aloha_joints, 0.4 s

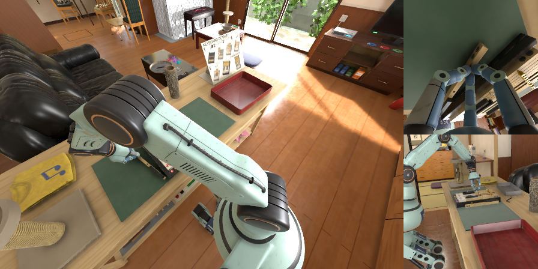R joints -29 40 86 -31 56 127, 491 188 48, 7 -35 -93, 18 -92 36, 3, tips 0 -8 147, 9 4 148, -10 4 148. Torso joints 195. Base. Camera 28 159 673, 41 -40 -82, -70 -71 0
[-0.502, 0.691, 1.494, -0.534, 0.980, 2.217, 0.02, 0.000, -0.008, 0.147, 0.009, 0.004, 0.148, -0.010, 0.004, 0.148, 0.195, 0.000, 0.000, 0.000]

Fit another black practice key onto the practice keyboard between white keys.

[-0.501, 0.692, 1.494, -0.532, 0.978, 2.218, 0.18, 0.000, -0.021, 0.144, 0.019, 0.009, 0.147, -0.019, 0.009, 0.147, 0.195, 0.000, 0.000, 0.000]
